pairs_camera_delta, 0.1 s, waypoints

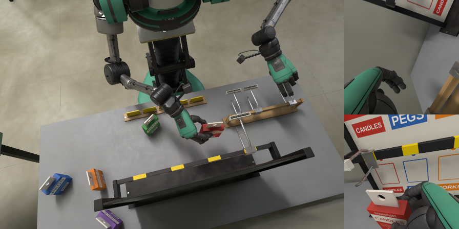R 131 60 725, 78 19 60, 7 92 -39, 23, tips 15 27 124, 24 64 125, 6 65 125, -10 42 56, -22 42 51. L 443 -107 766, 62 44 65, -6 -80 60, 50, tips 15 -14 124, 24 -79 125, 6 -79 125, -10 -40 66, -21 -39 59. Base. Camera 1605, -3 -39 -92

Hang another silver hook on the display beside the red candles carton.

R: position x=+52 y=-6 z=-5 rotation rx=+0.0 ry=-2.1 rz=-6.2 grip=-14 thumb thumb_x=+2 thumb_y=+17 thumb_z=-5 index index_x=-1 index_y=-9 index_z=-3 middle middle_x=+0 middle_y=-8 middle_z=-3 ring ring_x=+0 ring_y=+0 ring_z=+0 little little_x=+0 little_y=+0 little_z=+0 | L: position x=+28 y=-13 z=+41 rotation rx=+0.0 ry=-0.2 rz=+0.0 grip=+1 thumb thumb_x=+0 thumb_y=+1 thumb_z=+0 index index_x=+0 index_y=+0 index_z=+0 ring ring_x=-1 ring_y=+0 ring_z=+0 little little_x=+0 little_y=+0 little_z=+0 | base forward=+0 left=+0 turn_left=+0.0
